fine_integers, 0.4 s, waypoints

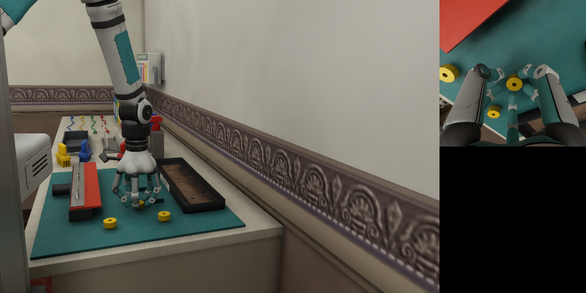R 417 -246 35, 0 0 -100, 27 -96 0, 41, tips 0 -28 147, 27 -9 146, 17 23 146, -17 23 146, -27 -9 146. Camera -502 -309 411, 96 -17 -23, -17 -99 3
41699,-24605,3490,-31112,-4235,17,4101,0,-2850,14665,2697,-884,14636,1695,2290,14631,-1696,2295,14632,-2685,-902,14642

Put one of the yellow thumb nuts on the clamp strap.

41606,-24637,2744,-31121,-4240,-2,4050,0,-2753,14664,2698,-834,14641,1674,2252,14620,-1645,2239,14628,-2664,-900,14640
